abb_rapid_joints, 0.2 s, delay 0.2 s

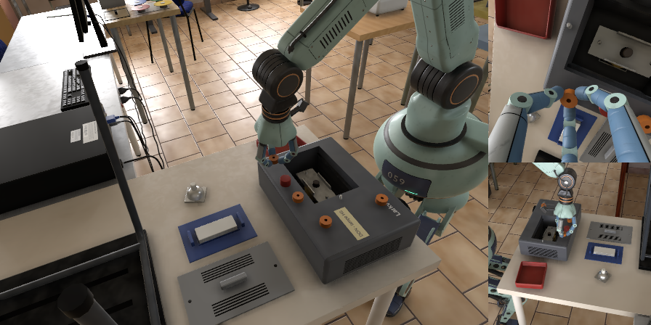R joints 20 12 106 -10 54 -74, 387 -192 137, -11 -18 -98, 49 85 -21, 19, tips 0 -18 147, 14 9 146, -15 9 147. Torso joints 137. Base. Camera 825 254 664, -46 -60 -65, -74 67 -9
MoveAbsJ [19.6,11.8,106.0,-9.7,54.2,-73.5], vmax, fine, tool0;
g_MoveTo 18.7;
Set_thumb [0.0,-17.7,146.6];
Set_index [14.3,8.7,146.3];
Set_middle [-15.3,8.9,147.1];
Set_torso [137.5];
Set_base [0.0,0.0,0.0];

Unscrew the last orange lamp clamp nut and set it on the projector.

MoveAbsJ [19.5,13.5,107.3,-10.2,51.0,-72.6], vmax, fine, tool0;
g_MoveTo 3.8;
Set_thumb [0.0,-5.8,141.1];
Set_index [0.3,2.6,139.3];
Set_middle [0.3,-1.2,138.8];
